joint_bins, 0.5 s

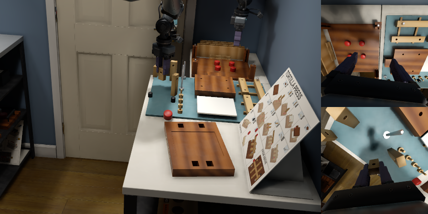R joints 91 8 -127 128 -59 -21 -61, 237 -65 109, 0 0 -100, 100 -10 0, 29. L joints 108 61 -126 118 -69 -1 -13, 400 330 201, 0 0 -100, 38 -93 0, 94. Torso joints 687. Base. Camera 1197 -1431 759, -51 73 -45, 80 60 5

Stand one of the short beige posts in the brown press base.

121 229 134 141 115 118 66 1 128 128 128 128 128 128 128 255 128 128 128 128
